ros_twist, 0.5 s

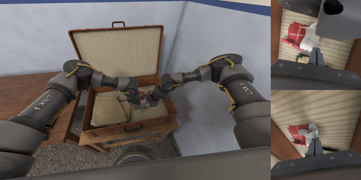R 516 -142 100, 27 25 -93, -95 -7 -30, 2. L 509 -72 100, 31 -20 -93, -95 -8 -30, 3. Base. Head -6 49. Camera 128 -8 711, 66 -7 -75, -10 -100 0

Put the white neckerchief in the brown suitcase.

right_twist: {linear: {x: -0.070, y: -0.007, z: -0.066}, angular: {x: -0.03, y: 0.38, z: 0.00}}
right_gripper: {position: 0.000}
left_twist: {linear: {x: -0.070, y: -0.007, z: -0.065}, angular: {x: -0.03, y: 0.38, z: 0.00}}
left_gripper: {position: 0.000}
cmd_vel: {linear: {x: 0.000, y: 0.000}, angular: {z: 0.000}}
head: {pan: 0.00, tilt: 0.00}
